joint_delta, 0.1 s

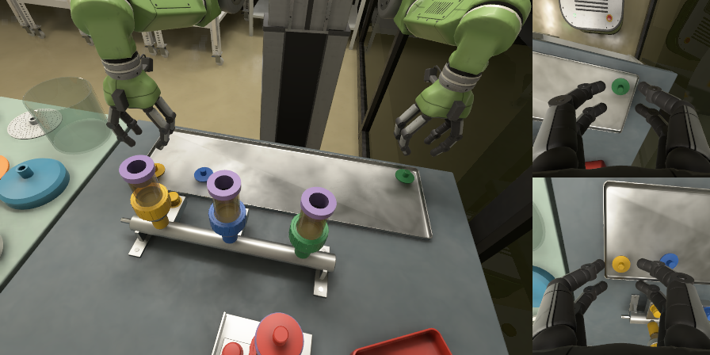R joints 25 -23 68 60 132 132 20, 428 -360 101, 0 0 -100, 6 100 0, 44, tips 19 -30 146, 18 30 146, -18 30 146, -18 -30 147. L joints 5 -36 67 77 129 136 36, 401 227 101, 1 1 -100, -4 100 1, 44, tips 19 30 147, 18 -30 146, -18 -30 147, -18 30 147. Torso joints 833. Base. Camera 879 -109 518, -65 1 -76, -4 100 4

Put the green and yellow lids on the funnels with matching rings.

R501503488502508488507499t500501500i500499500m500498500r500501500 L500505485502509487509499t500498500i500501500m500502500r500498500 B500500500
